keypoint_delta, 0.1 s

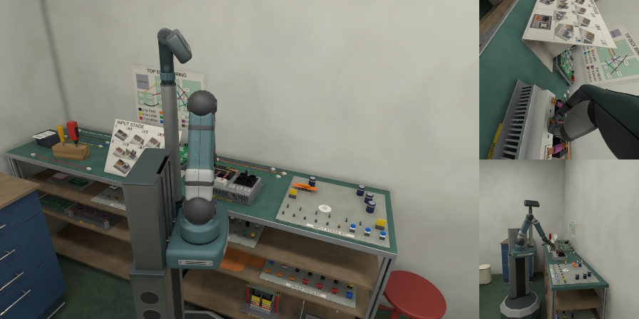R -102 774 1332, 39 86 32, -53 -7 84, 1, tips 15 35 125, 16 57 126, 6 44 71. Base. Camera 867, 2 45 89, 100 -4 0

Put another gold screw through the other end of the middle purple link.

R500500500502501496498500504t500498500i500501500m500500500 B500500500
